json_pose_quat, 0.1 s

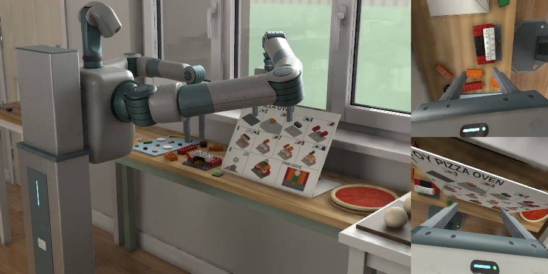R 543 -374 242, 0 0 -100, 13 -99 0, 128. L 537 7 89, 0 -1 -100, -100 -7 0, 79. Base. Camera -1018 -1534 692, 70 67 -26, 69 -72 0
{"right": {"position": [0.543, -0.374, 0.242], "rotation": [0.001, -0.998, -0.064, 0.001], "gripper": 0.128}, "left": {"position": [0.537, 0.007, 0.089], "rotation": [0.002, 0.731, -0.682, 0.002], "gripper": 0.079}, "base": [0.000, 0.000, 0.000]}

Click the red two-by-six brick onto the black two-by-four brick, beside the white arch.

{"right": {"rotation": [0.001, -0.998, -0.064, 0.000]}, "left": {"position": [0.569, 0.068, 0.071], "rotation": [0.002, 0.740, -0.672, 0.001], "gripper": 0.110}}
